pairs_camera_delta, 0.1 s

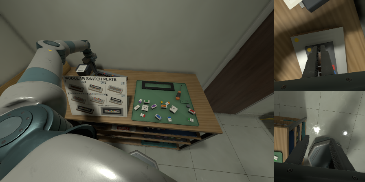R 604 267 330, 0 65 76, -12 76 -64, 55. L -413 -196 935, 0 64 77, 39 -71 59, 8. Base. Head 27 50. Camera 669, 0 -64 -77

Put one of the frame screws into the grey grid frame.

R: rotation rx=+0.0 ry=+0.0 rz=+0.0 | L: position x=+0 y=+4 z=+5 grip=-7
